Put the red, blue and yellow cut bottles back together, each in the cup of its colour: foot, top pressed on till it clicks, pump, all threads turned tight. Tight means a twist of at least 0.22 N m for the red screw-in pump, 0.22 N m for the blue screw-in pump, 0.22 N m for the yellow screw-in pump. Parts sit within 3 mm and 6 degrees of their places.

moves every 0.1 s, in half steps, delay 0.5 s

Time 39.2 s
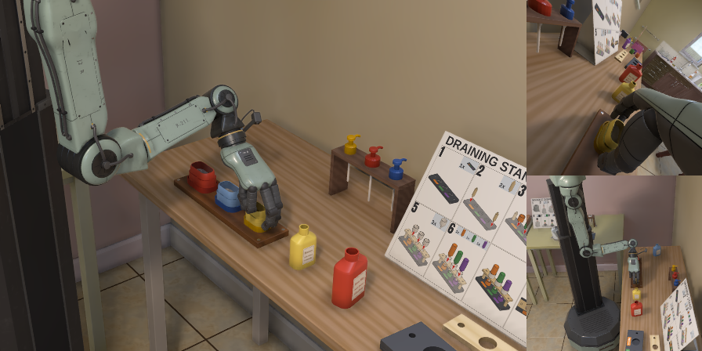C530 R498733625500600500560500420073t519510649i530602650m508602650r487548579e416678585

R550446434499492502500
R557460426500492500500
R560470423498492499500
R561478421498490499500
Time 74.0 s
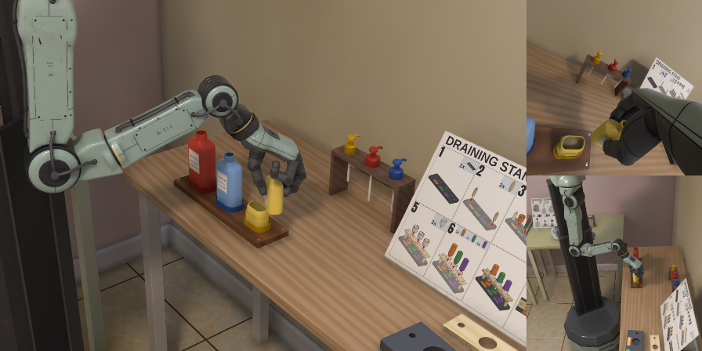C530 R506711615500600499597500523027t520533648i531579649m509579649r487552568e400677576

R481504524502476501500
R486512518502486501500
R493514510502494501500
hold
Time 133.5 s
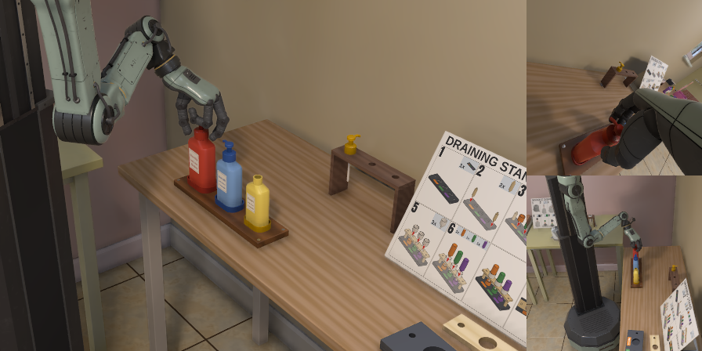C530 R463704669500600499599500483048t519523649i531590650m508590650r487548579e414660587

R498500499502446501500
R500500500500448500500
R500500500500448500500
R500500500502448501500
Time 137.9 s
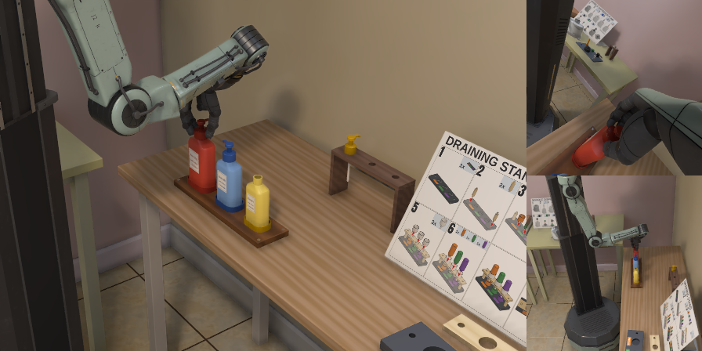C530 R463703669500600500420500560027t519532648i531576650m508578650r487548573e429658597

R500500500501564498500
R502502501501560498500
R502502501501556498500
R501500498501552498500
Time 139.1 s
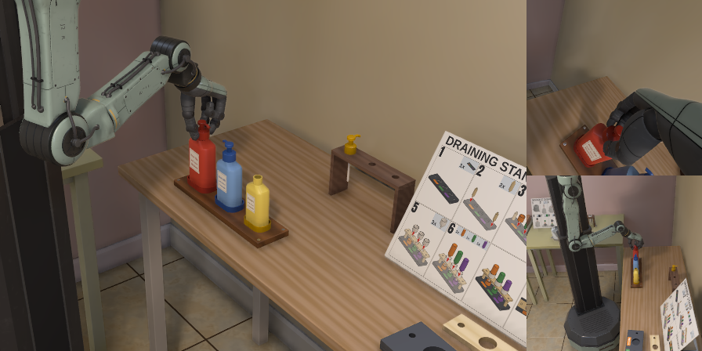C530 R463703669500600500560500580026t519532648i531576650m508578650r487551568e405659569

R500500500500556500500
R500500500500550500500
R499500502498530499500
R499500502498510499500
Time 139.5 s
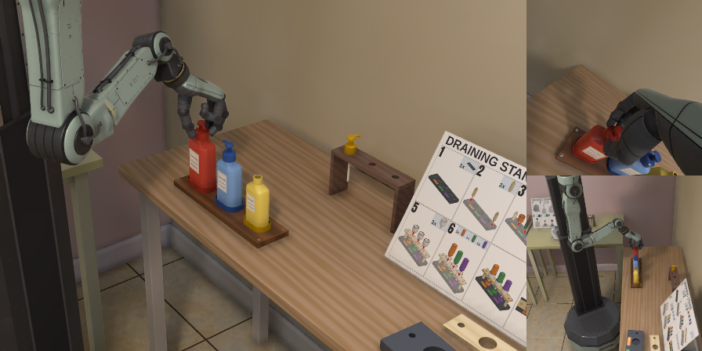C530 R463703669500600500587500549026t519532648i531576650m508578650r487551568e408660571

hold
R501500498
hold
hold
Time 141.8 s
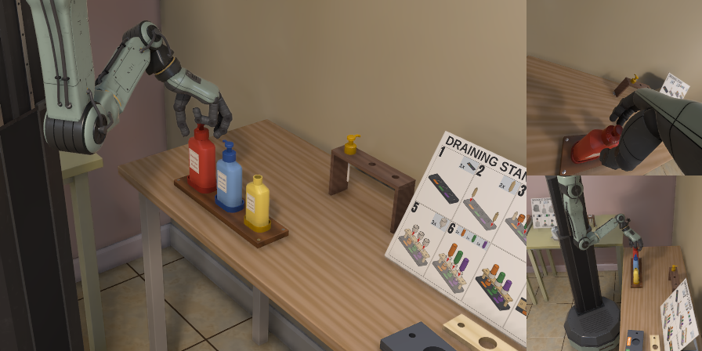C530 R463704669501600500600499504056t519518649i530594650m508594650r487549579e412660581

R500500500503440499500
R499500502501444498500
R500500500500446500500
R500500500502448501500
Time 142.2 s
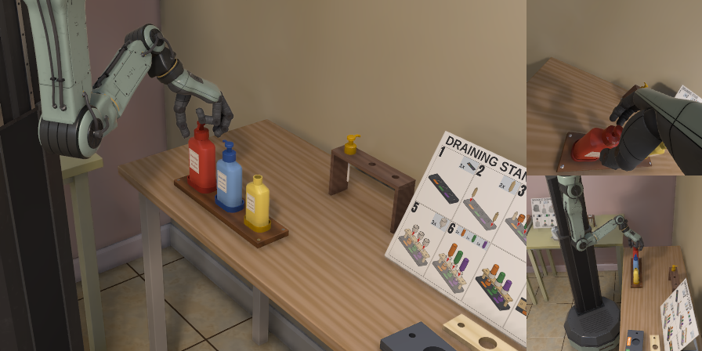C530 R463704669500600499596500528056t519518649i530594650m508594650r487549580e411660577

R500500500502448501500
R500500500500448500500
R502500501500448500500
R500500500500446500500
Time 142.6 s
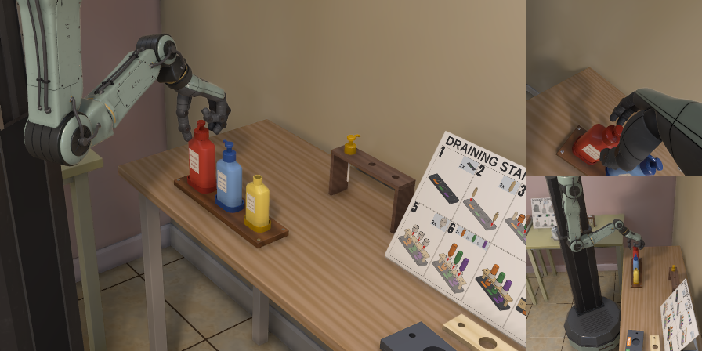C530 R463704669500600499574500568056t519518649i530594650m508594650r487549580e407659569

R500498500500444500500
R500500500500442500500
R500500500499438502500
R501500498499432502500
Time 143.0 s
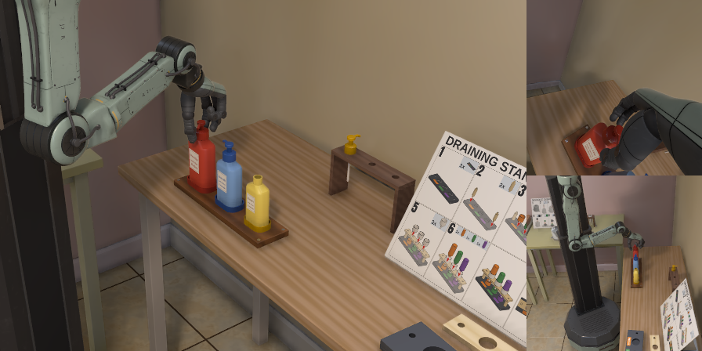C530 R463704669500600500541500591056t519518649i530594650m508594650r487549580e405659570

R502500501500430500500
R500502500499438502500
R500500500497454501500
R500498500498476499500
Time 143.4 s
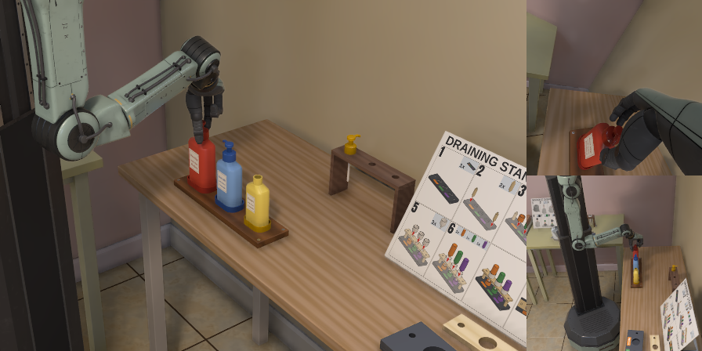C530 R463704669500600500499500600056t519518649i530594650m508594650r487549580e408660577

R498500499499492502500
hold
hold
Rt500502500i500498500m500498500
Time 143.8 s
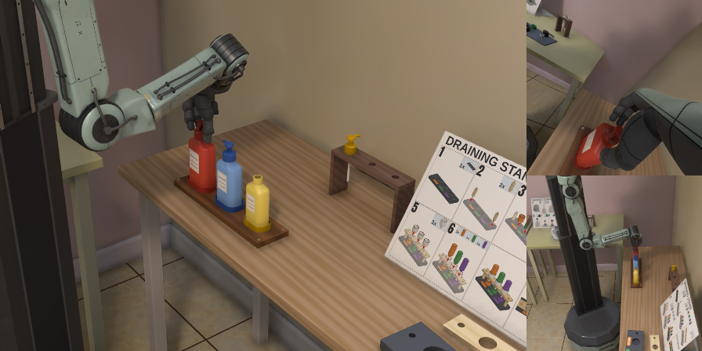C530 R463704669500600501452499588056t519518649i530594650m508594650r487549580e419660586

Rt500505500i500495500m500495500
Rm500495500
Rt500505500i500495500m500495500
Rt500504500i500495500m500495500
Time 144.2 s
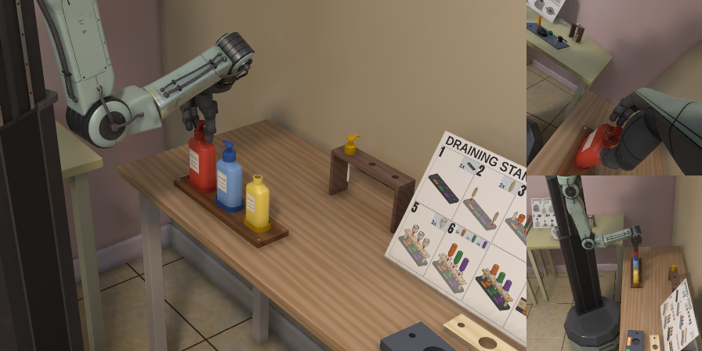C530 R463704669499600500446499584056t519518649i530594650m508594650r487549580e421659589

Rt500504500i500495500m500495500
Rt500504500i500495500m500495500
Rt500504500i500495500m500495500
Rt500504500i500495500m500495500
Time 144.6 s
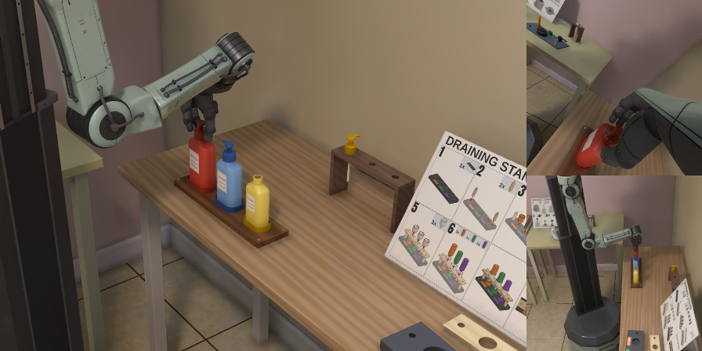C530 R463704669499600500446500584047t519523649i530589650m508589650r487549580e421659589

Rt500504500i500495500m500495500
Rt500501500i500495500m500494500
Rt500499500i500495500m500500499
Rt501508498i500498499m500497498r500500499
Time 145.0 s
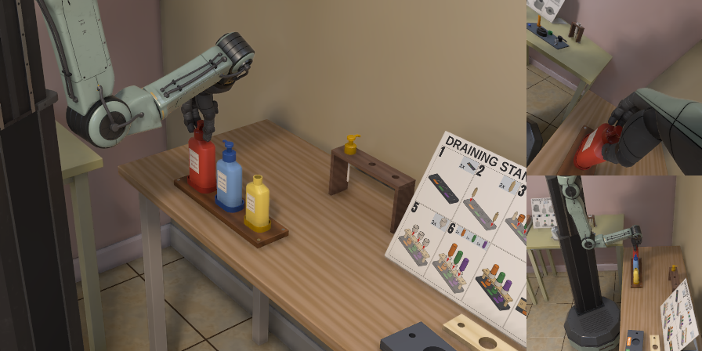C530 R463704669499600500446500584037t519527649i530583650m508583650r487549580e421659589

Rt502519496i499495498m500494497r500500497
Rt502525493i499492497m499490496r500500496
Rt501518496i499492498m499492498
R500498500500504500500m500491497r500500497
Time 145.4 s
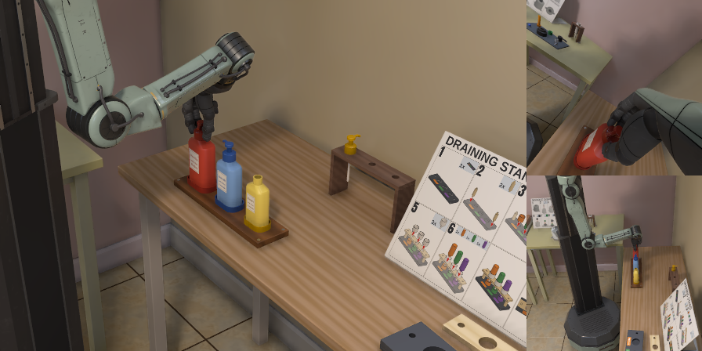C530 R463704669499600500446500584031t519528649i530578650m508578651r487549580e421659589

R500498500500522500500r500500497
R501500498501544498500r500500497
R499500497501560498500t502519495i499491497m499490496r500501497
R498500499500570500500t503520495m499489496r500501497
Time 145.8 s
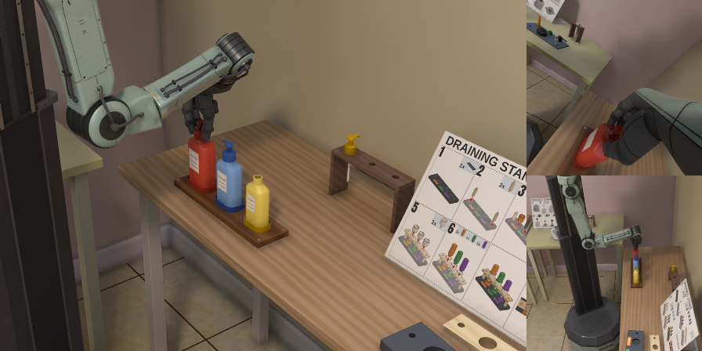C530 R463704669499600500446500584027t520532648i531578650m508578649r487549576e421659589

R500500500500570500500t503524494i498489497m499488496r500501497
R502498501501564498500t503525493i498489497m499488496r500501497
R500500500501560498500
R500500500501558498500m500487495r500501498
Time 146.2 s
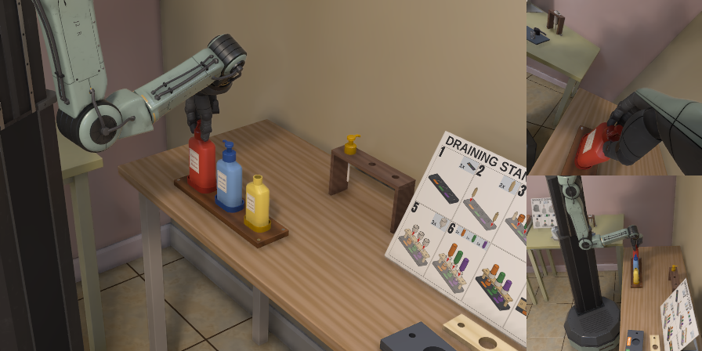C530 R463704669500600500467500594027t519531648i531577650m509578650r487549573e417660586

R500498500499554497500r500501499
R500500500499552497500
R500500500500552500500
R500500500500554500500
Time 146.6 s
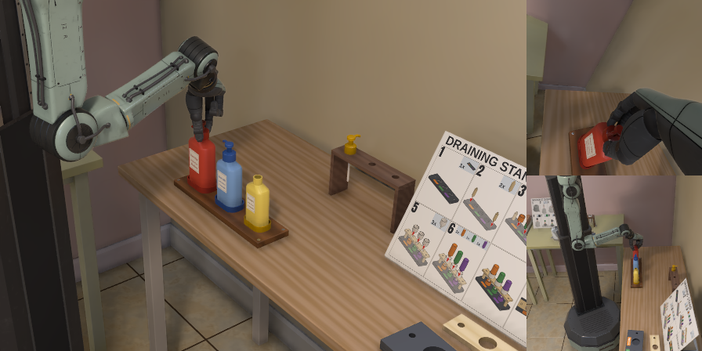C530 R463704669499600500517500599027t519532649i531577650m508578650r487550569e408660576

R500500500500554500500
R500500500500554500500
R500500500500554500500
R500500500500558500500
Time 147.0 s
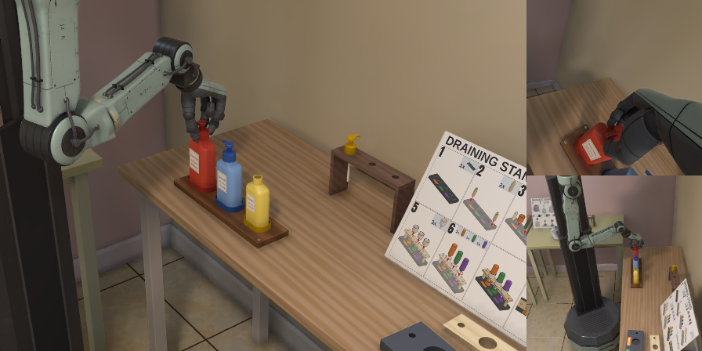C530 R463704669500600500560500580027t519532649i531577650m508578650r487551568e405659569

R500500500498562499500
R500500500498558499500t505525492
R500500500499548502500
R500500500499538502500
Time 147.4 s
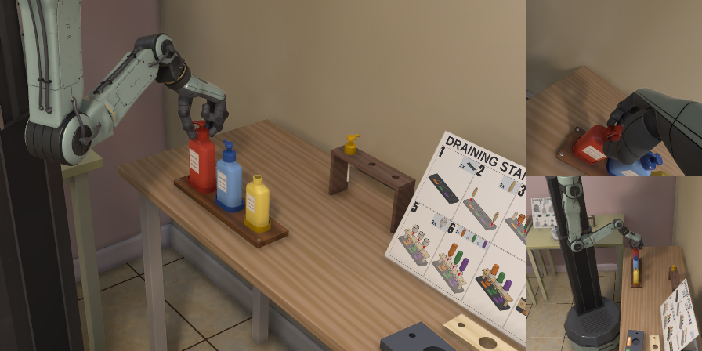C530 R463704669500600500585500553026t519532649i531577650m508578650r487551568e407660570

R500498500500532500500
R498500499500528500500t509524493
R498500499499524502500
R500498500497520501500
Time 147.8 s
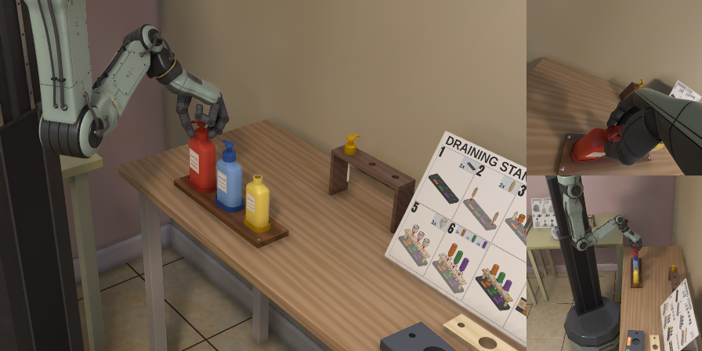C530 R463704669501600501599499513026t516532648i531576650m509579650r487551568e411660577

R500498500497516501500t510525493
R500500500500514500500
R499500497500514500500t513525493
R499498497500514500500
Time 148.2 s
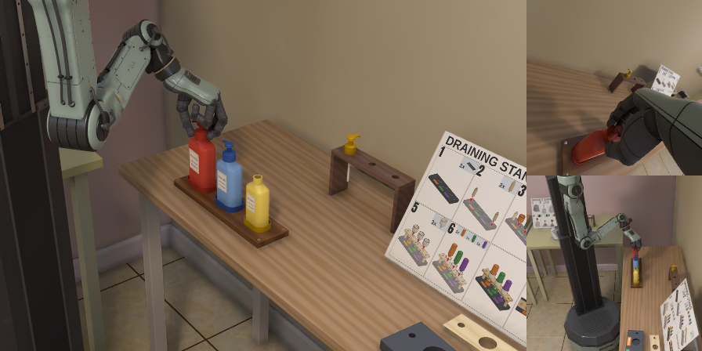C530 R463704669500600501599500490026t516532648i531576650m509579650r487551568e413660584

R500500500500514500500
R500500500t516525492m498485494
hold
hold
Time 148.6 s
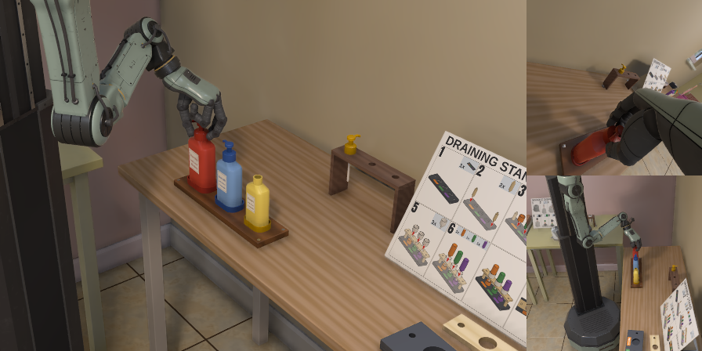C530 R463704669501600500598499479026t514532648i531576650m509579650r487551568e414660588

Rt511515497i498494498m499490497
Rt502503500i500499500m500498500
Rt498500500i500501500m501500500
Rt498500500m500501500
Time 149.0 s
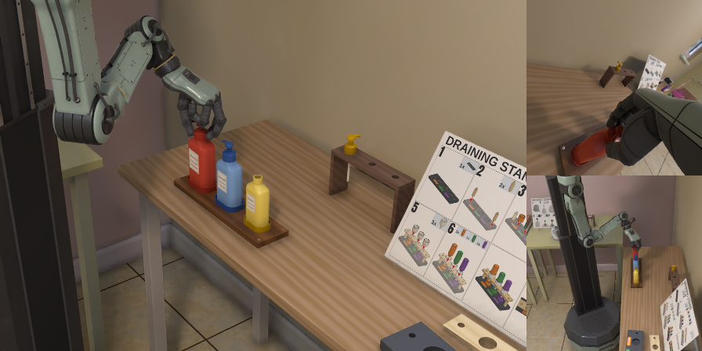C530 R463704669501600500596499473026t514532648i531575649m509580650r487551568e414660590

Rt500500499i500502500
Rm500501500
Rt500497499i500505500m500504499
Rt503493500i500510500m500508499r500498505
Rt505490501i499512500m499510499r500499506
Rt505491501i499512500m499509500r500499506
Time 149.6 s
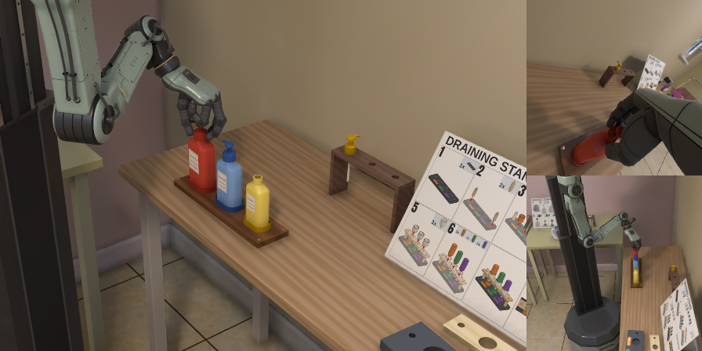C530 R463704669501600500596499472030t513530648i532576650m509581651r487551568e414660590

Rt503495501m500504500r500499506
Rr500499506
Rr500499504
Rr500499502
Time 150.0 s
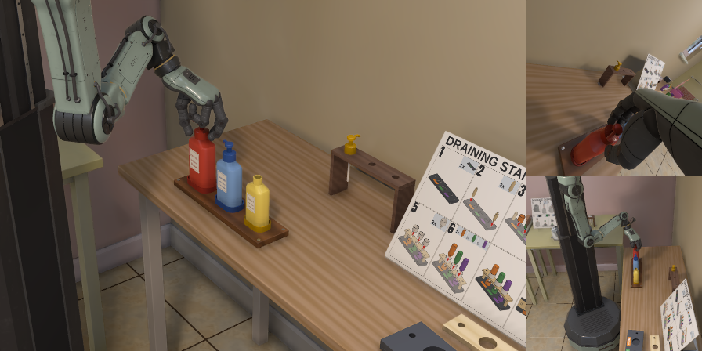C530 R463704669500600500596500472041t515525648i532584650m509588650r487550570e414660590

R500496500
R500484500r500500501
R501466498500502500500
R503442499
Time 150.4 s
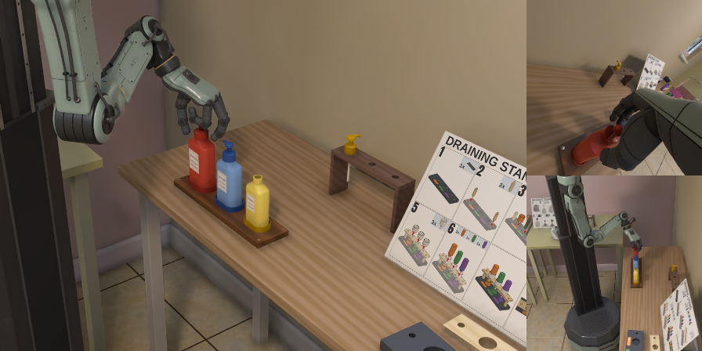C530 R463704669500600500596500472056t519518649i531593650m509593650r487549578e414660590

R515428501500504500500
R544430498499508502500
R574446496499508502500
R594470497500508500500
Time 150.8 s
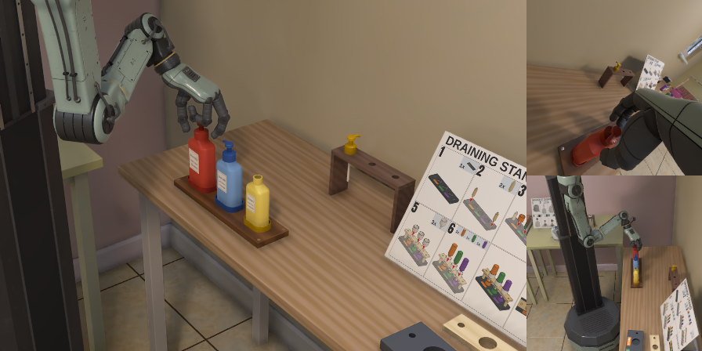C530 R463700669501600500596500471056t519518649i531594650m509593650r487548580e414660591

R602490495498510499500
R603502493498510499500
R602508495501508498500
R602514495501508498500
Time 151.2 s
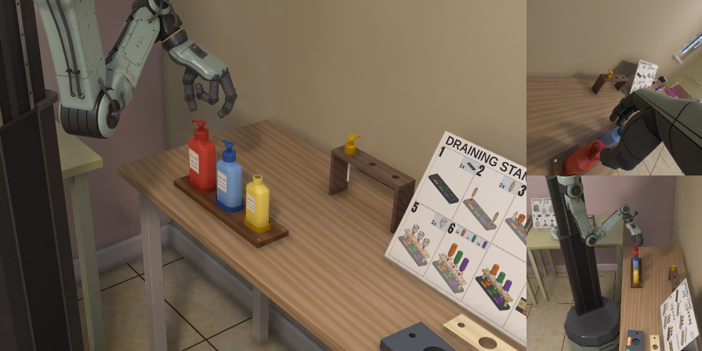C530 R470687668500600500595500468056t519518649i531594650m509593650r487549580e416659595

R602516495499508497500
R602518495499508497500
R602520495501510498500
R602520495502510496500
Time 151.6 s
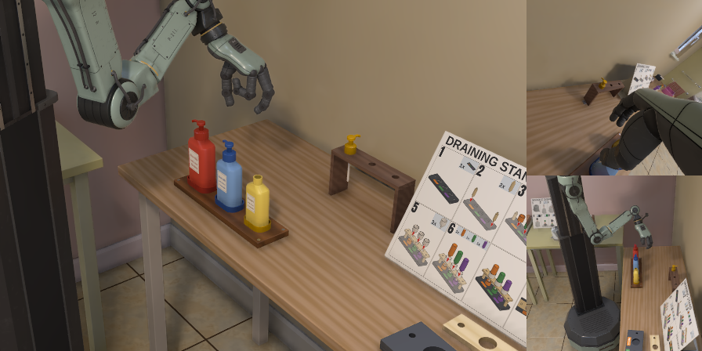C530 R495685667499600500592501461056t519518649i531594650m509593650r487549580e426656605

R601520496502508496500
R601520496501508498500
R599520496501508498500
R590518495501506498500
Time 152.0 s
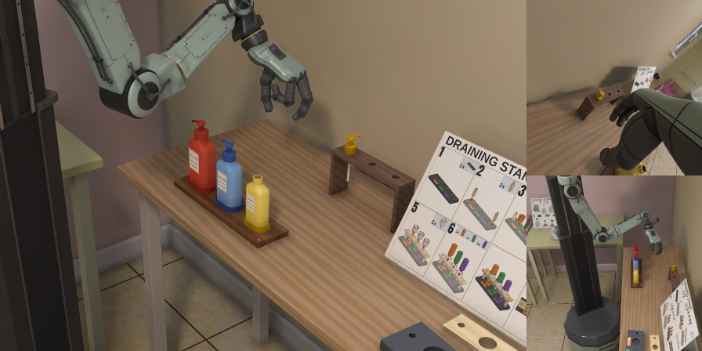C530 R515688666499600499589501455056t519518649i531594650m509593650r487549580e434654610

R576514497499504497500
R553510498
R530506500
R509504500
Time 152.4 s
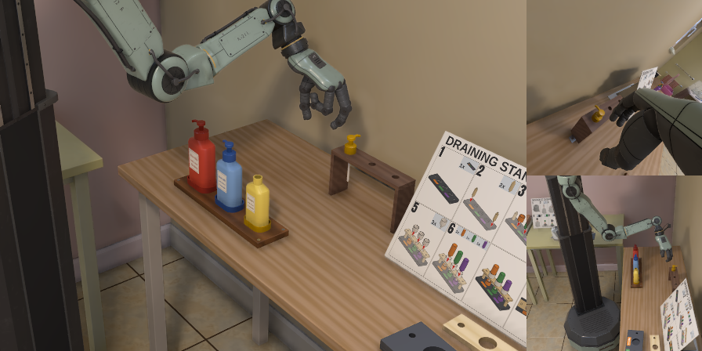C530 R538692665499600500586501449056t519518649i531594650m509593650r487549580e447647616

hold
hold
R500500500
R500504500t501503500i500498500m500497500
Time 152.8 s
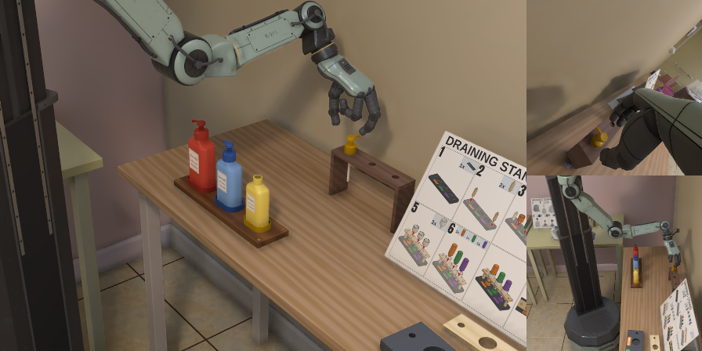C530 R552695664499600499585500447056t519519649i531594650m509593650r487549580e459640621

R500516500t501505500i500495500m500495500
R500534500t500505500
R500552500t500504500i500496500m500497500
R500558500t500505499m499498500r500500499
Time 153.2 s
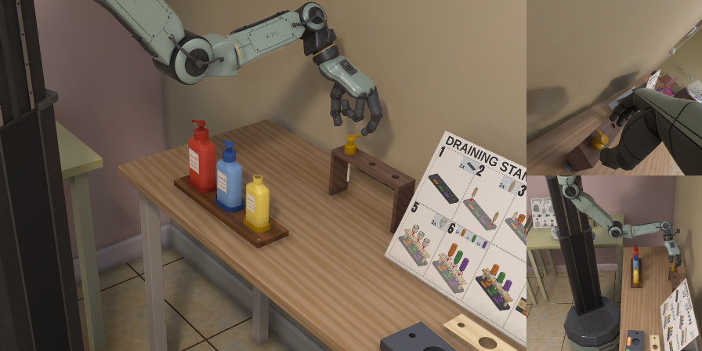C530 R553695664500600500585500447056t519519649i531594650m509593650r487549580e459639621

R500546500t500500499i500500501m499500500r500499500
R500528500t500503500i500499500m500498500r500500499
R498512499t500499500m501500500r500500501
Ri500499500
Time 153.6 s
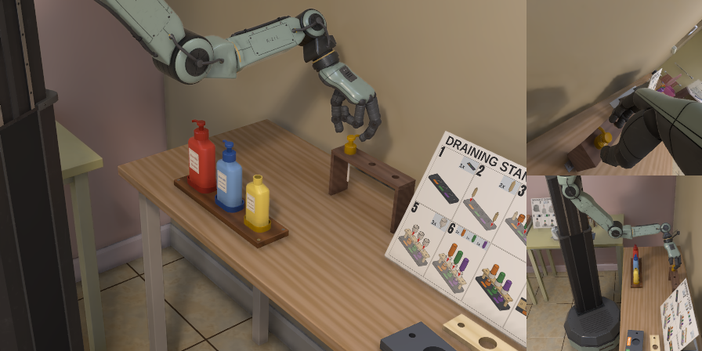C530 R553701664500600499585500447047t520523649i531589650m509589650r487549580e459639621

R500498500m500501500
hold
Rt500502500i500497500m499497500
Rt500504500i500494500m500495500r500500499
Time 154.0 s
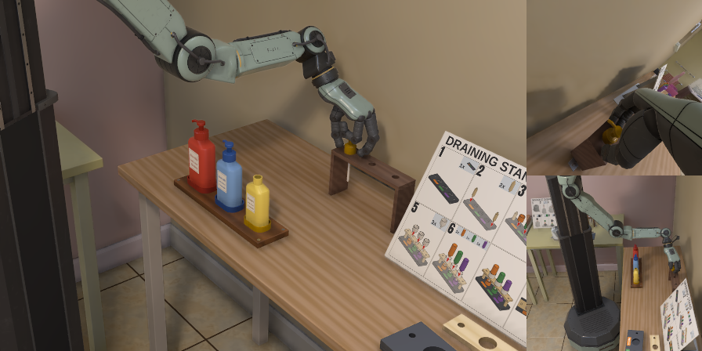C530 R553710664500600499585500447042t520526648i531588650m508587650r487548579e460638622

hold
Rt500503500i500494500m500495500
Rt500503501i500494500m500495501
Ri500494500m500495500
Rt500504500i500494500m500495500
